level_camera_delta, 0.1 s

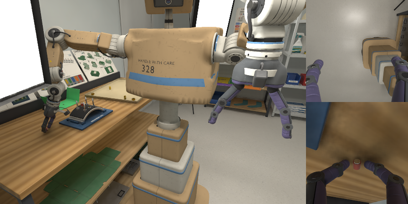R -567 469 806, -41 91 -2, 6 0 -100, 27, tips 0 -22 146, 0 21 146. L 207 200 344, 0 100 0, -90 0 44, 126, tips 0 75 146, 0 -74 147. Base. Camera 485, -1 38 93, 100 2 0

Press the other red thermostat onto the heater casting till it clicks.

R500502500500500500494t500504500i500494499 L500500500500500500500 B500500500
